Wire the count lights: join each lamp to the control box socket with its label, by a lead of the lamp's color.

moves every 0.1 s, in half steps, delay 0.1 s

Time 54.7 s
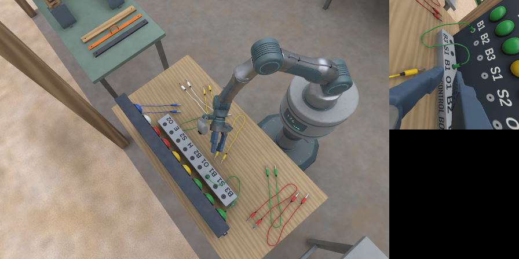C568 R493818335481547414419442487023e546702395

R507508515484526474500
R505508515486526476500
R504510513486526476500
R504510513484526476500
R504514513484526476500
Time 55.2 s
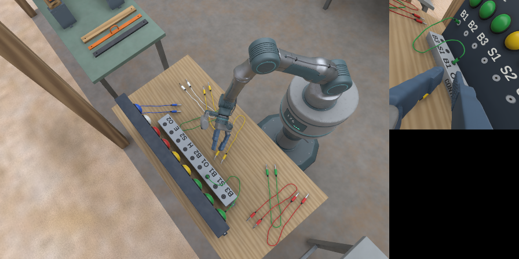C568 R493821339470541414408462514023e544705398

R504514512484526476500
R504516510484526476500
R503520508484526474500
R503524506484524476500
R503526504487522480500
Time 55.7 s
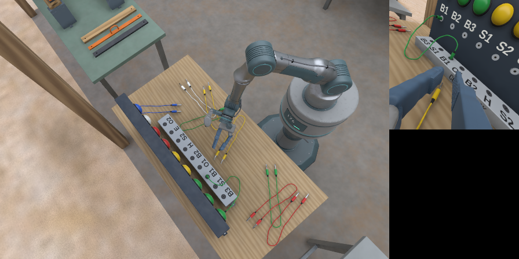C568 R493826342459536416409487539023e541711398

R502532502489516484500
R502536500494510489500
R502534500497504494500
R502524500
R502514502
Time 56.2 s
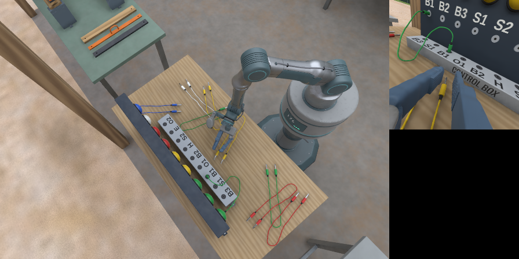C568 R493834342454535418413500549023e537717396

hold
R504500499
hold
hold
R502498500
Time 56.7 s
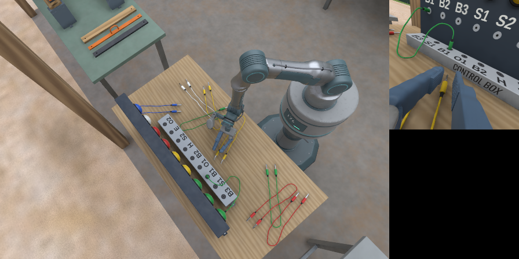C568 R493836342454535418413500549023e536720396

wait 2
R508506497502502500500
R511514494502504500500
R509522494
R504526499
R502526500
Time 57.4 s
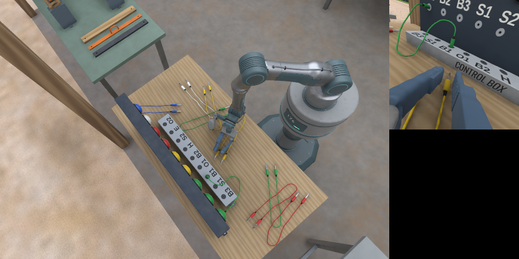C568 R494840341453536420414500551023e535723395

R502520500
R502512500
R502506502
R502502502
hold
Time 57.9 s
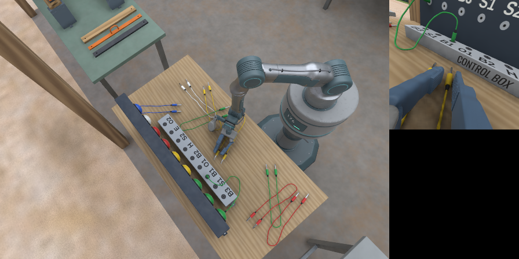C568 R494844341453536419414500550023e534727395

hold
hold
R502502500502500500477
hold
hold
hold
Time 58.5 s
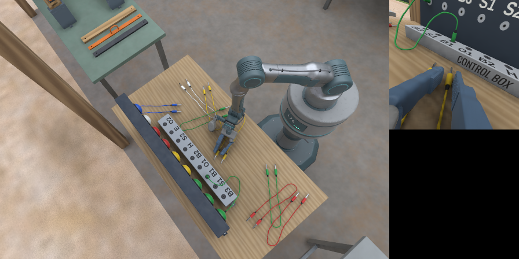C568 R494844341453536419414500550023e534727395

hold
hold
hold
hold
R502478502
R504450501500502502500
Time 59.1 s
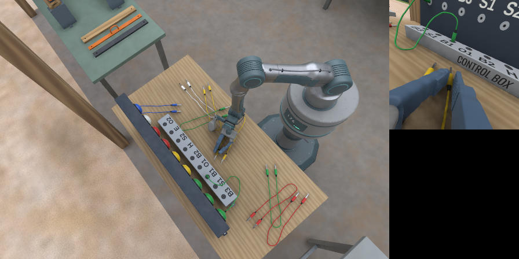C568 R495844341453536419414500550012e534726395

R511414506
R521398515496502501500
R531394527493502493500
R540400534491502485500
R549406539489502480500
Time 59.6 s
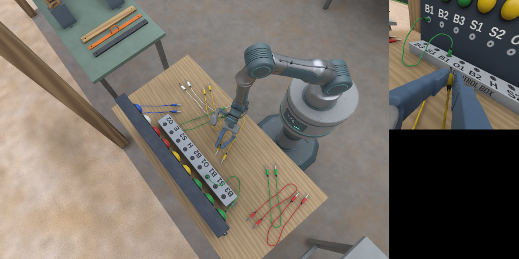C568 R498825345451535420415502552012e542708398

R554408542488504476500
R554410544488504474500
R551408540488502476500
R546402533491500479500
R538396522493500485500
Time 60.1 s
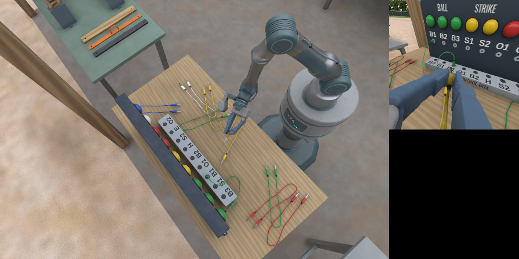C568 R512799356456537418420526554012e564681409

R528390510496496490500
R518388497497492496500
R506388487500490500500
R500390478502488502500
R495390470505488503500
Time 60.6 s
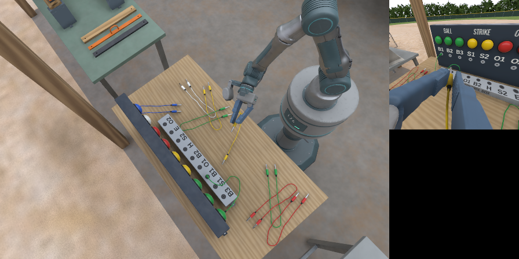C568 R516771357462538415419532550012e591664407

R488392465507488505500
R483396460507488505500
R481398457507488505500
R476400453509490505500
R474402454509492505500
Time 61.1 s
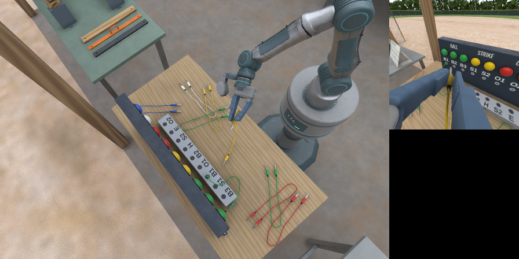C568 R512745347470543415413526543012e607659402

R476402453509494505500
R476402455509496505500
R477402457509500505500
R477406461507502505500
R480414467505502507500
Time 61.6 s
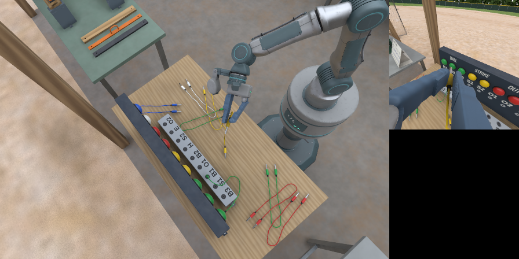C568 R504721335472550418411519542012e612658400

R485422470505504505500
R488430476503504506500
R491434479503506506500
R491436483501506506500
R491434485501506506500
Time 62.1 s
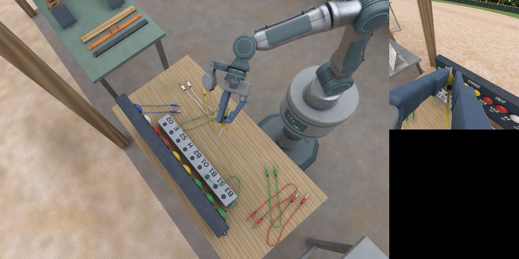C568 R500702329466552421412513546012e614657399

R494434489499506506500
R496432490499506506500
R499430492497504509500
R497426494498504511500
R500422498496504513500
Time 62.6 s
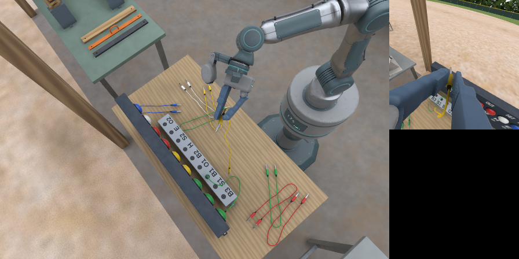C568 R498685326460549423414508550012e616657399

R500420500496504515500
R502426500496502513500
R502438500498502511500
R502462500
hold
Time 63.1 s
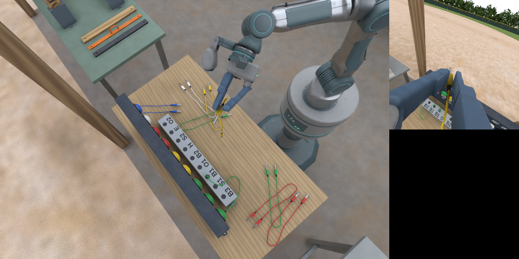C568 R497668326453543423415500552012e618657399

hold
hold
hold
hold
R506498501
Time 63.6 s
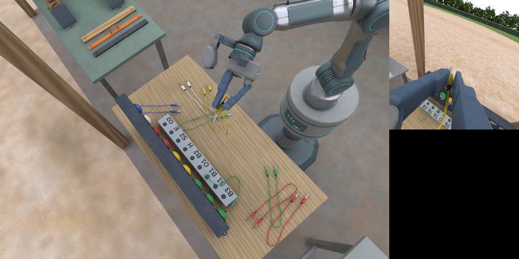C568 R497667326453543423415500552012e618657399

hold
R504498501
hold
hold
hold
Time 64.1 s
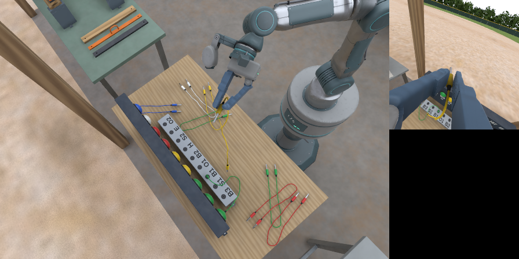C568 R497667326453543423415500552012e618657400

hold
hold
hold
hold
hold
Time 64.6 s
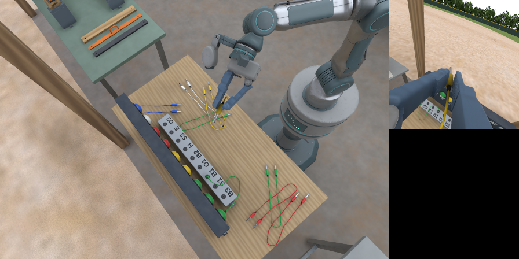C568 R497667326453543423415500552012e618657400

hold
hold
hold
hold
hold
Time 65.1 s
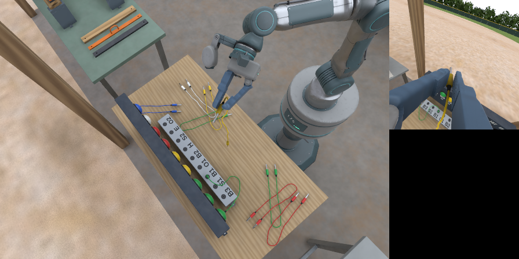C568 R497667326453543423415500552012e618657400

hold
hold
hold
hold
hold
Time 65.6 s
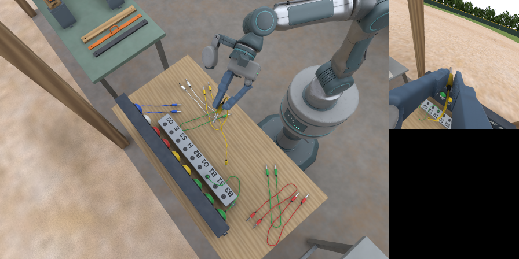C568 R497667326453543423415500552012e618657400

hold
hold
hold
hold
hold
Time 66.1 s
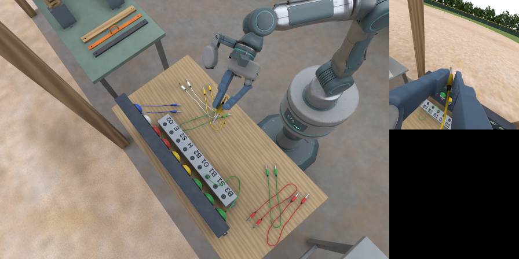C568 R497667326453543423415500552012e618657400

hold
hold
hold
hold
hold
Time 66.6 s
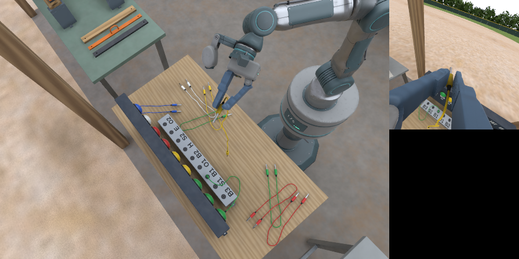C568 R497667326453543423415500552012e618657400

hold
hold
hold
hold
hold
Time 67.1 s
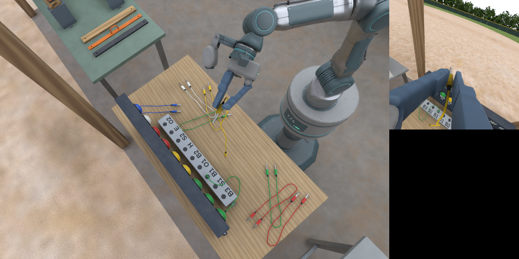C568 R497667326453543423415500552012e618657400

hold
hold
hold
hold
hold
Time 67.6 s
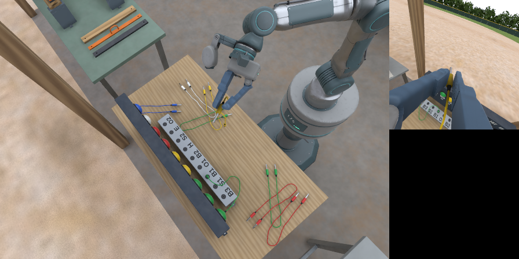C568 R497667326453543423415500552012e618657400

hold
hold
hold
hold
R519508495
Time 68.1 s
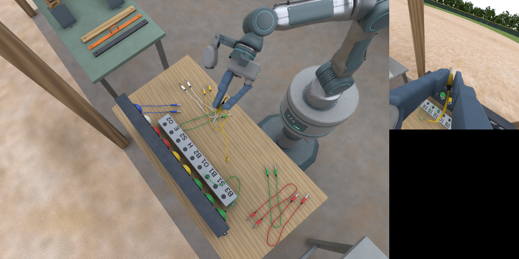C568 R497667326453543423415500552012e618657400

R535518490
R544522487502502500500
R543520489504504499500
R538522488504504499500
R540522487
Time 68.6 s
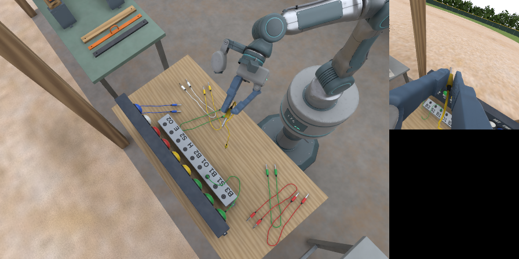C568 R505673323452544424416500554012e627656402

R546524486504502499500
R556522485
R569522478502498502500
R579522475503496504500
R583522472503494504500
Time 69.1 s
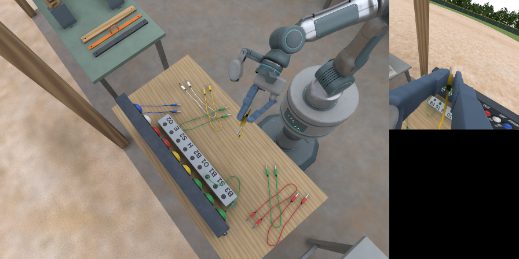C568 R519679318451545425416498554012e638656406

R583520472503492504500
R583522472502492502500
R583522472502490502500
R585522472501488504500
R585522472501488504500
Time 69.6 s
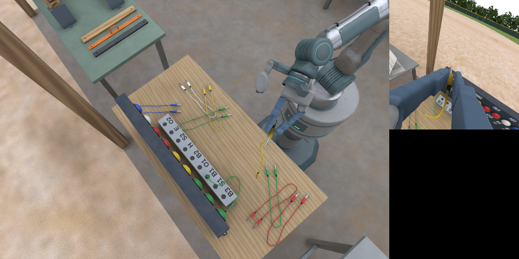C568 R538685312453545424413494550012e647658413

R585522474501488504500
R585522474501486504500
R587522472501486504500
R587522472501484504500
R587522472499484504500
